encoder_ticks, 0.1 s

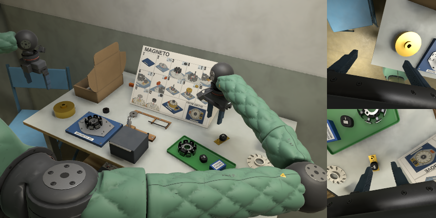R joints 78 58 -76 103 -96 94 70, 774 -362 115, 0 0 -100, 43 90 0, 46. L joints 91 78 -90 124 91 -91 45, 602 436 151, 0 0 -100, 0 -100 0, 110. Torso joints 601. Base. Camera -134 -546 818, 73 34 -59, 43 -90 2
2935,2707,1178,3219,959,3123,2841,46,3089,2938,1024,3454,3080,1015,2565,110,601,0,0,2048

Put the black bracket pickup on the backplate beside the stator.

2918,2722,1177,3187,949,3103,2807,46,3088,2937,1024,3454,3080,1014,2565,110,601,0,0,2048
